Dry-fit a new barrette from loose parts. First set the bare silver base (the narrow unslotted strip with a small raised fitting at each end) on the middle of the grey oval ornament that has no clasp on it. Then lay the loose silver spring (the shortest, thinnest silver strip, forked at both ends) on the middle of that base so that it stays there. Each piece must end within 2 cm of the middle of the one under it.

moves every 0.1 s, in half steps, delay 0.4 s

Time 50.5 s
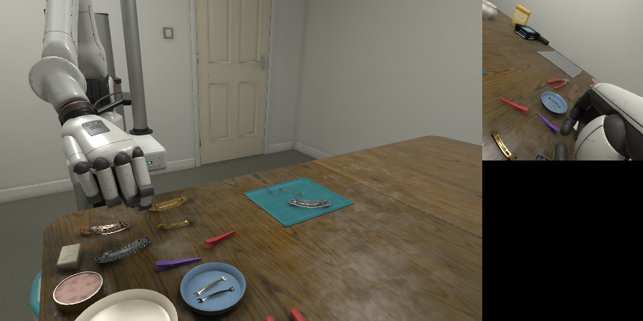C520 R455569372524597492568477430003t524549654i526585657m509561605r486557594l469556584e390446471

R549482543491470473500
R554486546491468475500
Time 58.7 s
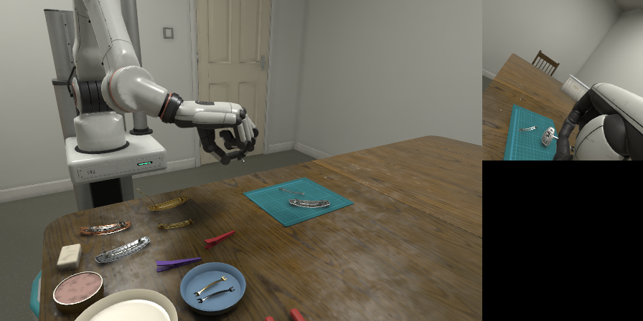C520 R502559414547588510587452511000t524559654i527574656m509563591r486560582l469559574e401450463

R429496443512536499500
R431500442512536505500
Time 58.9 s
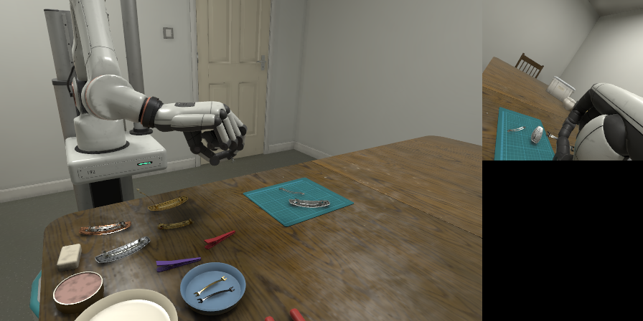C520 R496556409556582508583444500000t524559654i527574656m509563591r486560582l469559574e399450463

R433502443510536514500
R438506448510532520500
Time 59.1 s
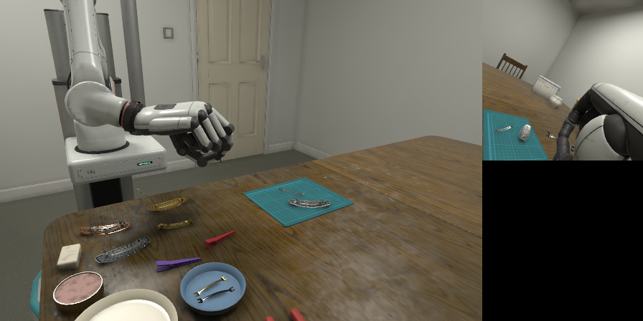C520 R490555403561579506579439488000t524559654i527574656m509563591r486560582l469559574e396449462

R441508452508530523500
R446512452509530527500
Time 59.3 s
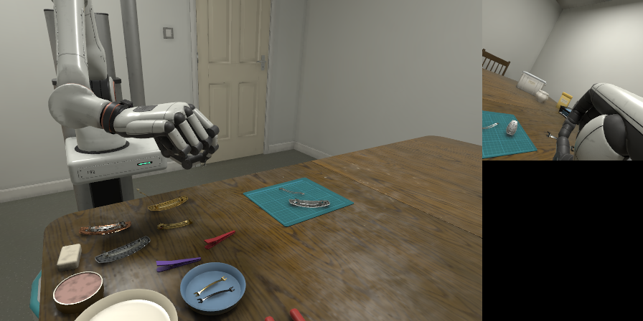C520 R482555397563578501575439474000t524559654i527574656m509563591r486560582l469559574e393449464

R448514454510530528500
R451516457508526531500
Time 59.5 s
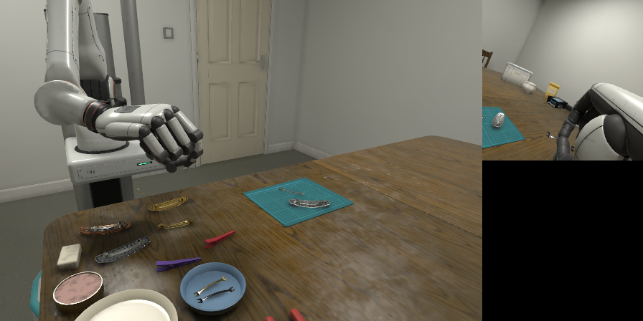C520 R475555390560580497573443462000t524559654i527574656m509563591r486560582l469559574e391448467

R452518459506524531500
R454522459507524533500
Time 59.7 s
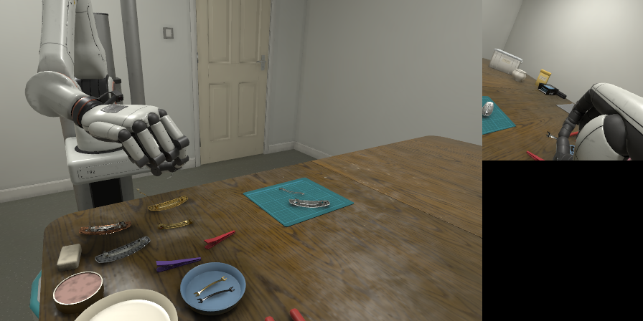C520 R468556385554584494573450452000t524559654i527574656m509563591r486560582l469559574e389447470

R454526461509524533500
R456532458506522531500
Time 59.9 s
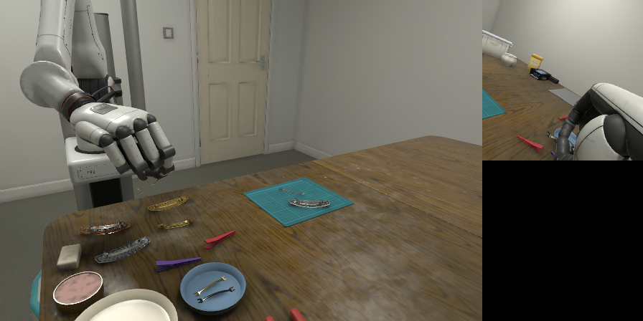C520 R462558380544589493571460443000t524559654i527574656m509563591r486560582l469559574e388446473

R456538458506520529500
R461542463505516526500
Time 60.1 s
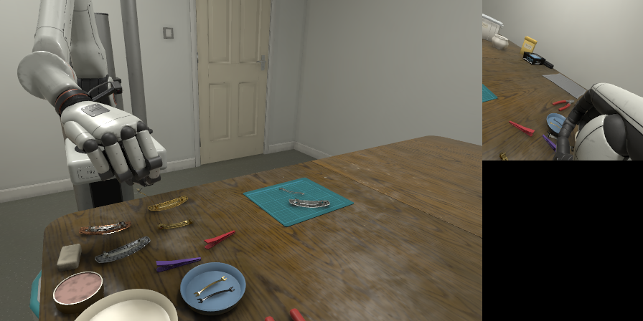C520 R457561375534594492570469435000t524559654i527574656m509563591r486560582l469559574e388446474

R467542470503512520500
R478536479501506512500
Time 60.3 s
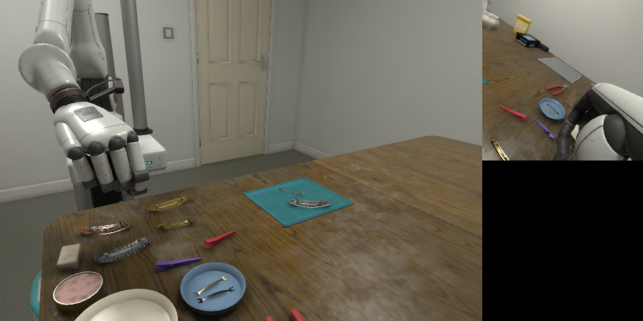C520 R451564371522597494567480428000t524559654i527574656m509563591r486560582l469559574e389446474

R486526487500502506500
R492514494
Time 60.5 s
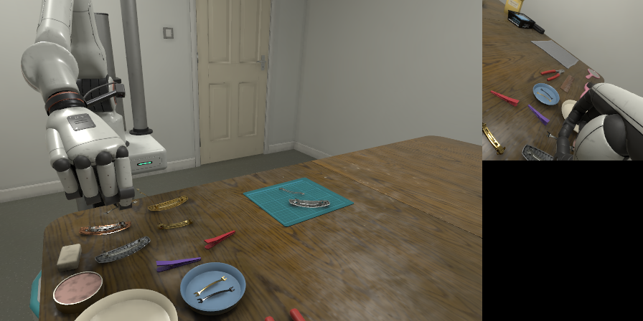C520 R446568367512599496563489423000t524559654i527574656m509563591r486560582l469559574e390446471

hold
hold
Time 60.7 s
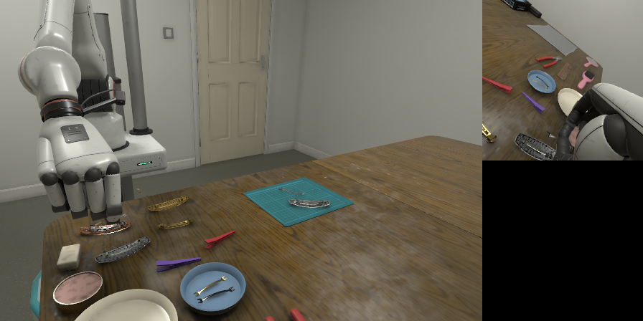C520 R442573363505600497560495420000t524559654i527574656m509563591r486560582l469559574e391448467

hold
hold
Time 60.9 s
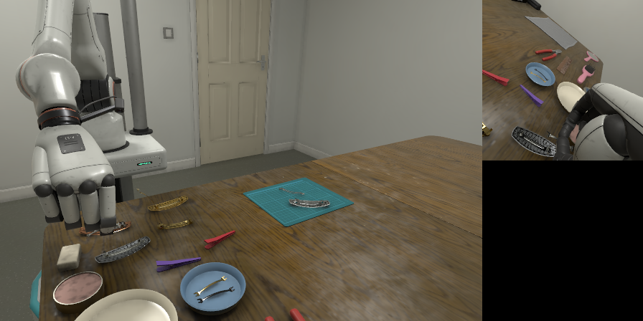C520 R440576362503600498560497420000t524559654i527574656m509563591r486560582l469559574e392448464

hold
R501498502
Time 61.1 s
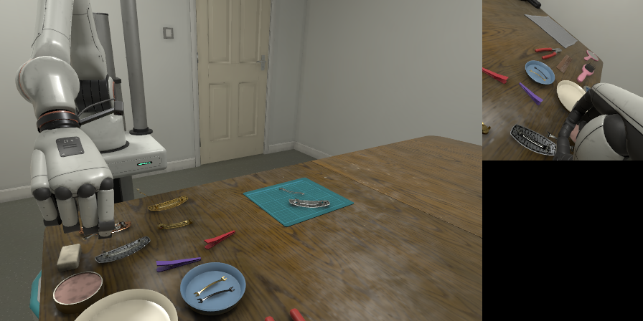C520 R440577361502600498559497420000t524559654i527574656m509563591r486560582l469559574e392449463

hold
hold
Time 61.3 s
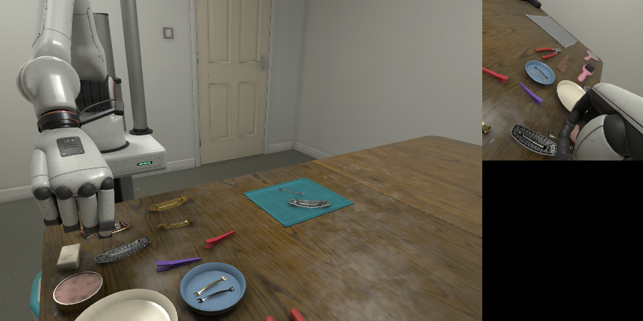C520 R440577362502600497560497420000t524559654i527574656m509563591r486560582l469559574e392449463

R500500500
hold
R503502503
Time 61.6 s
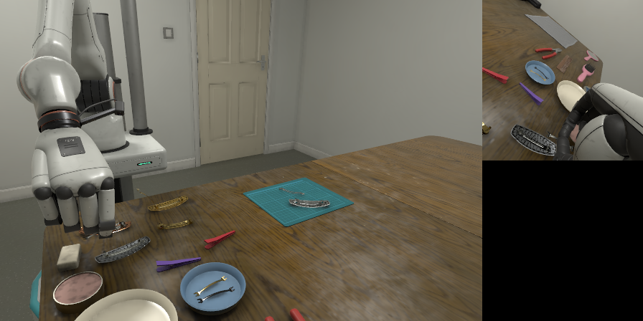C520 R440577362502600497560497420000t524559654i527574656m509563591r486560582l469559574e392448463

R514512513
R527526522
R528534526
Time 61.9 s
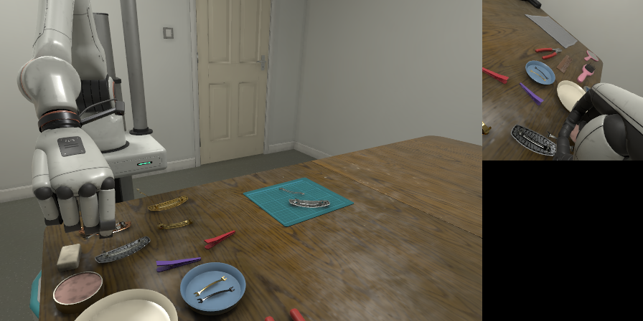C520 R440577362502600497560497420000t524559654i527574656m509563591r486560582l469559574e392449463

R522534521
R514528513
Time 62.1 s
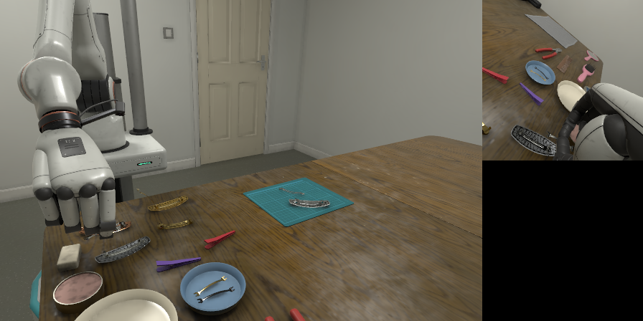C520 R440577362502600497560497420000t524559654i527574656m509563591r486560582l469559574e392449463

R506524507
R501516504
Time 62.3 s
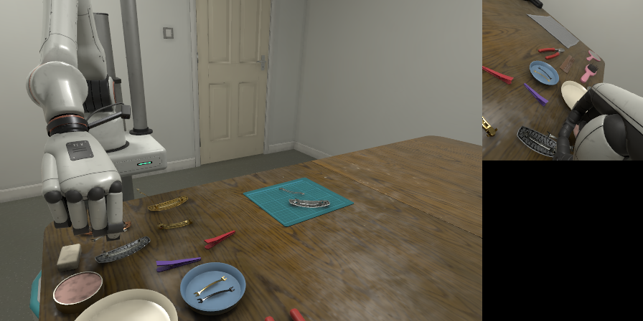C520 R443580364502600497560497420000t524559654i527574656m509563591r486560582l469559574e393449463

R499512502
R498508501
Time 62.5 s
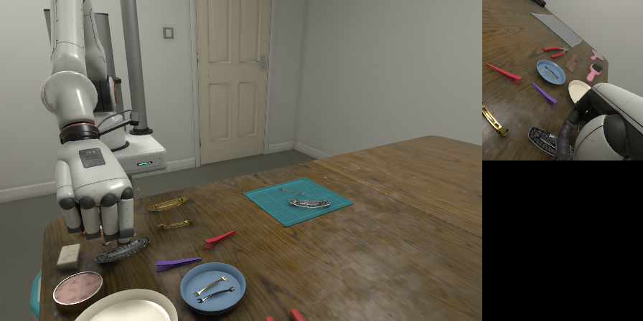C520 R446584366502600497560497420000t524559654i527574656m509563591r486560582l469559574e395450461

R498506501
R500502500
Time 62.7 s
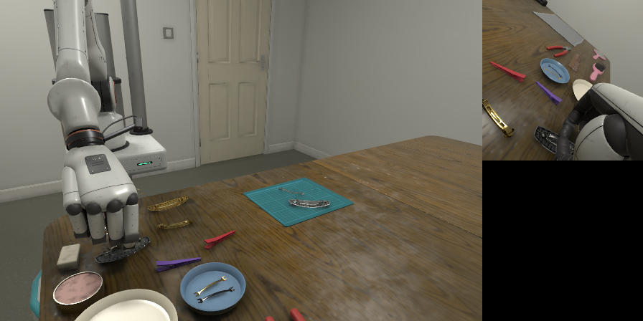C520 R447587367502600497560497420000t524559654i527574656m509563591r486560582l469559574e396450460

hold
hold
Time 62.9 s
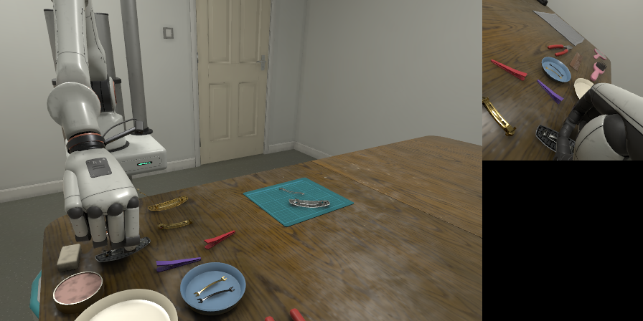C520 R447588367502600497560497420000t524559654i527574656m509563591r486560582l469559574e396451459

hold
hold
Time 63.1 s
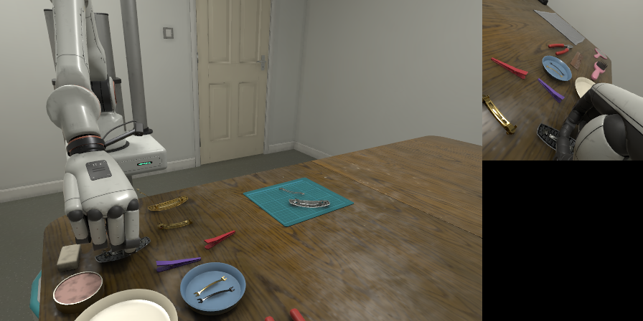C520 R447589367502600497560497420000t524559654i527574656m509563591r486560582l469559574e396451458

hold
hold
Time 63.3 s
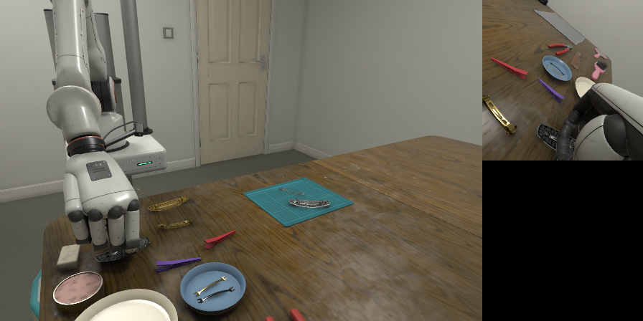C520 R447589367502600497560497420000t524559654i527574656m509563591r486560582l469559574e396451458

hold
hold
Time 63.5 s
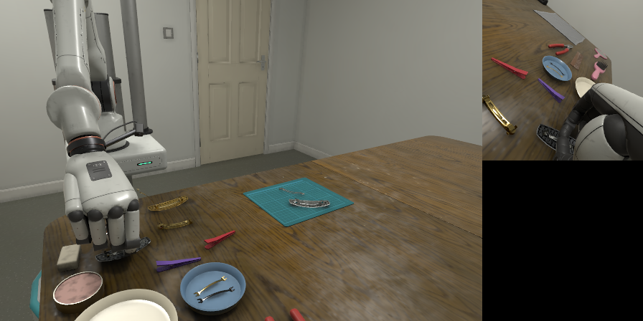C520 R447589367502600497560497420000t524559654i527574656m509563591r486560582l469559574e396451458

hold
Rt500501499i500499499
Rt500500501i500499500
Rt500499500i500501500
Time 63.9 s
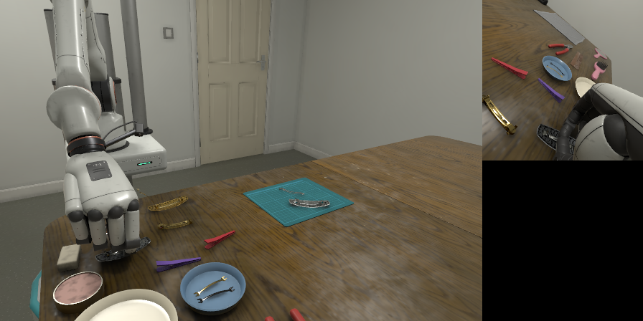C520 R447589367502600497560497420000t524559654i527574656m509563591r486560582l469559574e396451458

Rt500498500i500502500
Rt500497500i500503500
Rt500496500i499504500
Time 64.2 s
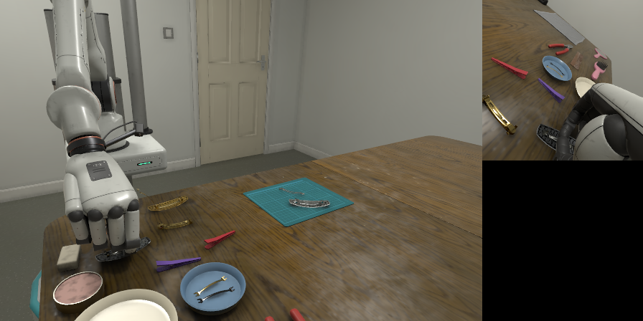C520 R447589367502600497560497420000t524559654i527574656m509563591r486560582l469559574e396451458

Rt500495500i499506500m500500503r500499503l500499502
Rt500495500r500500505l499500504
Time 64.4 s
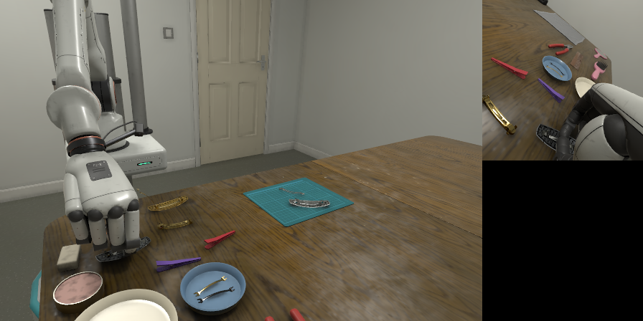C520 R447589367502600497560496420000t524559654i527574656m509563591r486560582l469559574e396451458

Ri499503501m500496507r500499505l501497507
Ri500501501m500497507l500499504
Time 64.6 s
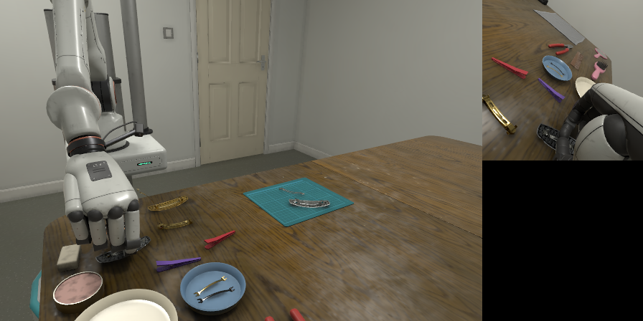C520 R447589367502600497560497420000t524557654i527576656m509563591r486560582l469559574e396451458

R498496501m500500505r500500503l501499503
R498492501m500500503r500500503l500500502
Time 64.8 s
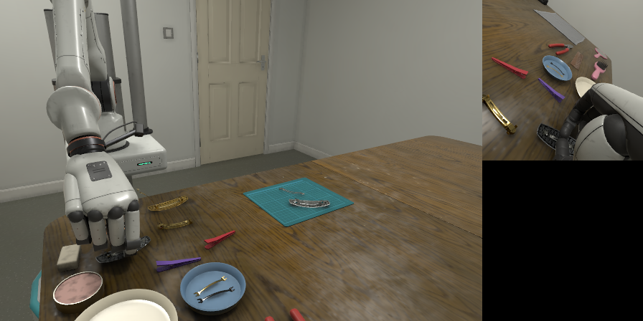C520 R447589367502600497560497420000t524555654i526579656m509563592r486559582l469559575e396451458

R498488501m499500503
R498484501m499500503r500500503l501500502
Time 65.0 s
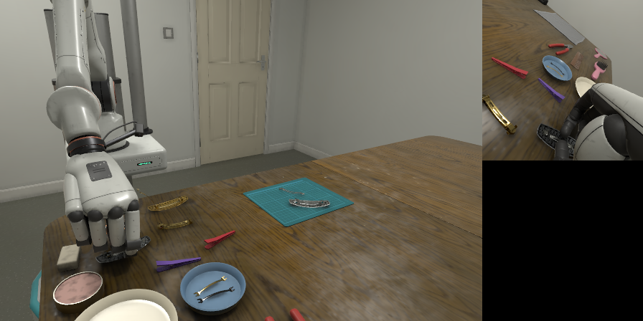C520 R447589367502600497560497420000t524552654i526582656m509562595r486559586l469558578e396451458

R499478502m500500503r500500503l501500502
R501472502m500501503
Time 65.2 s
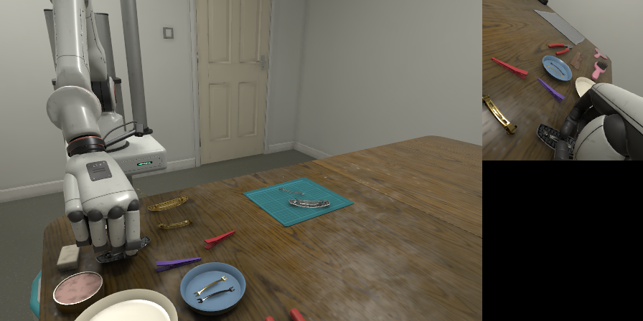C520 R447589367502600497560497420000t524551654i526582657m509560600r486558588l469557580e396451458

R494468502499500496500t500494500i499506500r500499502l500499501
R483468498499500490500t500489501i498511500
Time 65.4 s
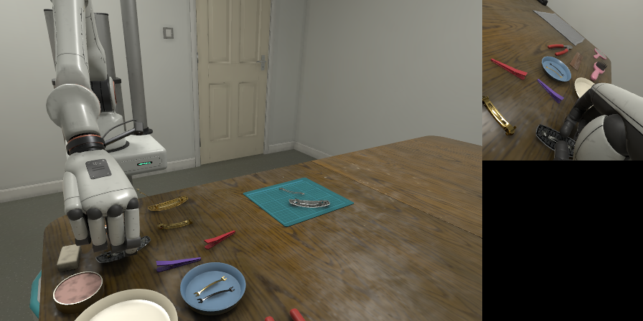C520 R447588367502600497560496420000t524551654i526582657m509560601r486558590l469556582e396451459

R467472499499500480500m500501501r500499501
R455474494498500469500t500494500
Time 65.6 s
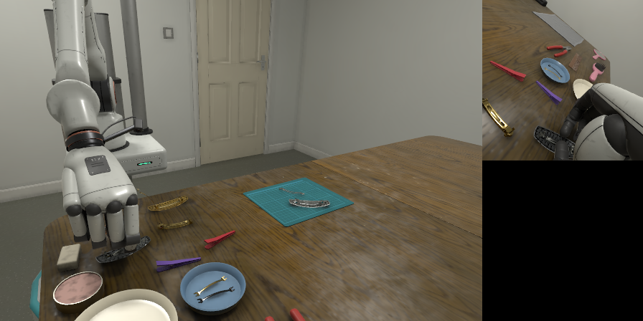C520 R447586367502600497560496420000t524551654i526582657m509561603r486558591l470557583e395450460

R446476492496500464500
R444476490494500462500
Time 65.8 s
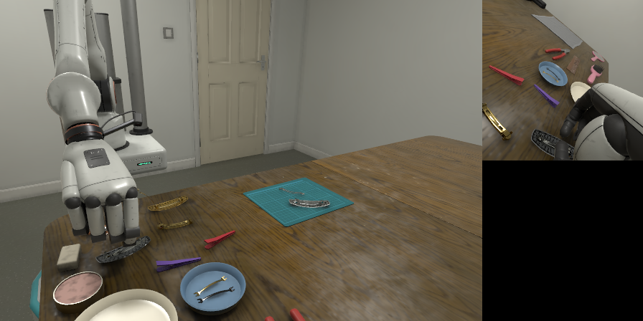C520 R447583367503600497559495420001t524550654i526583657m509561604r486558593l470556584e394449463

R444482490496500462500
R444486490496500462500
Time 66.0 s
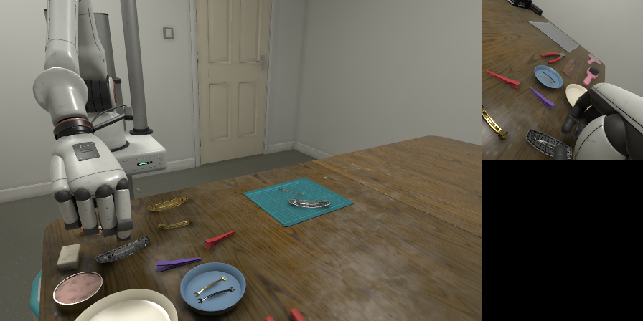C520 R444580367510599496559491420013t524542655i524592657m509561605r486557593l469556584e392448464

R450492493497500466500
R460494496497502474500
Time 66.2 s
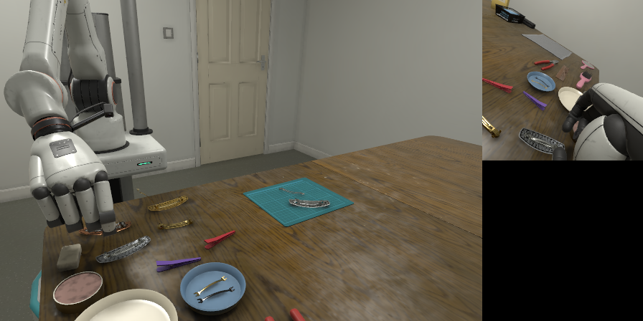C520 R439577366523597495557482420016t524540655i524593657m509562605r486557594l469556584e389448464

R477496498500500484500
R490498501
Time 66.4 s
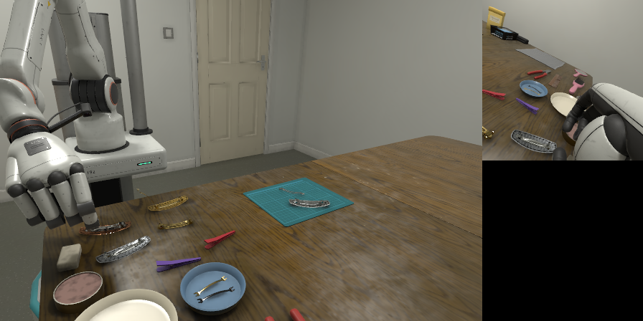C520 R434574364536593492554472421016t524540654i524593657m509562605r486557594l469556584e385449462

R498500501501500498500
hold
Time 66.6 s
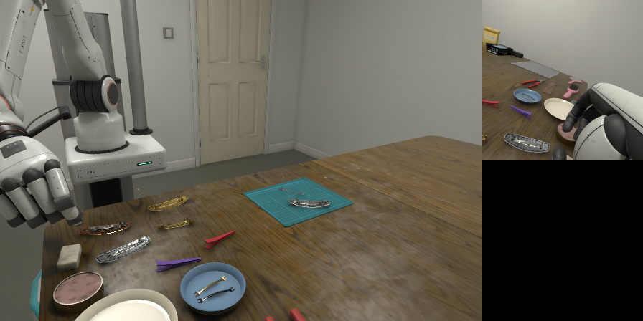C520 R428573363548587491550464421016t524540654i524593657m509562605r486557594l469556584e382450457

hold
hold
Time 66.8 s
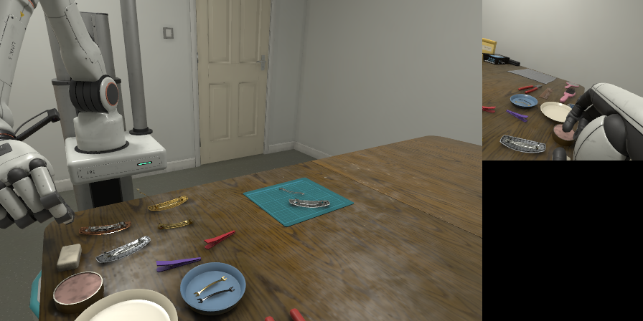C520 R426572363553584490548460422016t524540654i524593657m509562605r486557594l469556584e380451455

hold
hold
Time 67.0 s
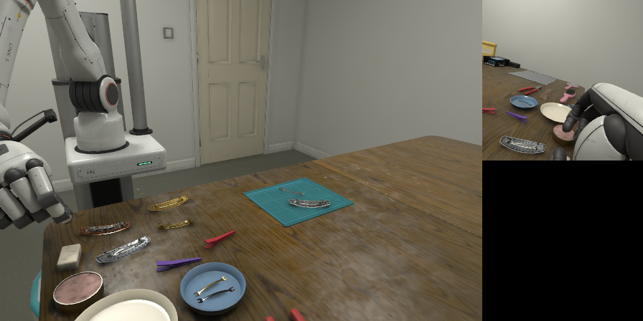C520 R426572363554583490547460421016t524540654i524593657m509562605r486557594l469556584e380452454

hold
hold
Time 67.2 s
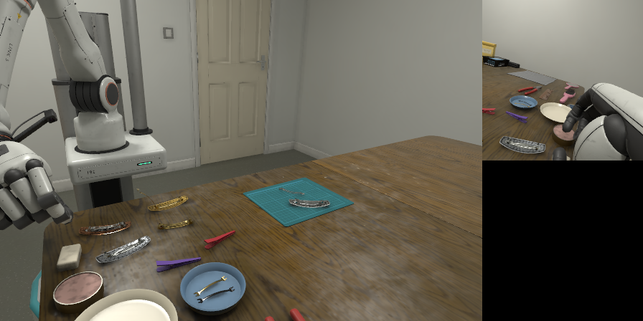C520 R426572363554583490547460421016t524540654i524593657m509562605r486557594l469556584e380452454

hold
hold
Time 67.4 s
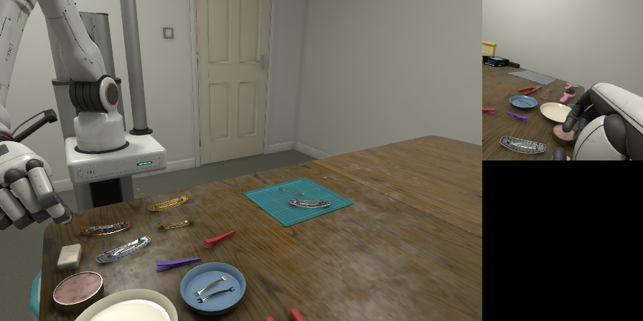C520 R426572363554583490547460421016t524540654i524593657m509562605r486557594l469556584e380452454

hold
hold
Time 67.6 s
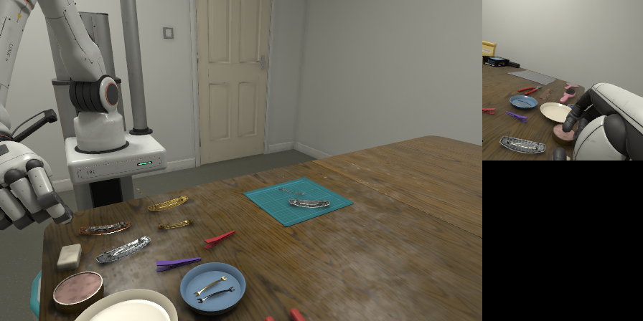C520 R426572363554583490547460421016t524540654i524593657m509562605r486557594l469556584e380452454

hold
hold
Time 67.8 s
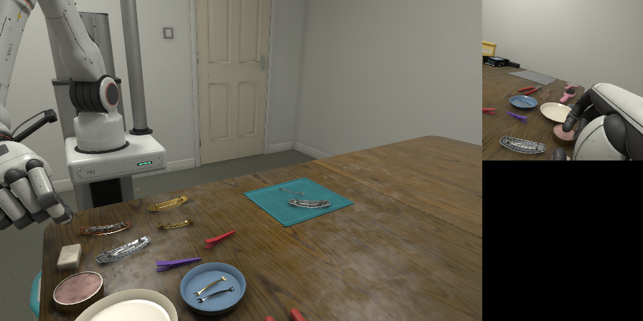C520 R426572363554584490547460421016t524540654i524593657m509562605r486557594l469556584e380452454

done
